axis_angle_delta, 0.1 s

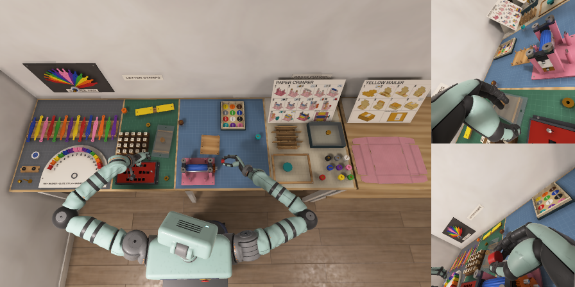R 480 -155 216, 0 100 -3, 95 -1 -30, 12, tips 12 24 105, 20 49 105, 5 48 106. L 489 268 199, 0 1 -100, -77 64 0, 38, tips 13 -14 104, 20 -64 105, 5 -64 105. Base. Camera 107 -100 1420, 37 -1 -93, -2 -100 0

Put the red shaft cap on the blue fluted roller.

right position: 0.1 -0.2 -3.1; rotation: -0.09 0.22 -0.97 0.5; gripper: 0.0; thumb: 0.2 1.0 -0.2; index: -0.1 -0.7 -0.2; middle: 0.0 -0.2 -0.1
left position: 0.0 0.0 0.0; gripper: 3.8; thumb: 0.0 0.0 0.0; index: 0.0 0.0 0.0; middle: 0.0 0.0 0.0
base: 0.0 0.0 0.0
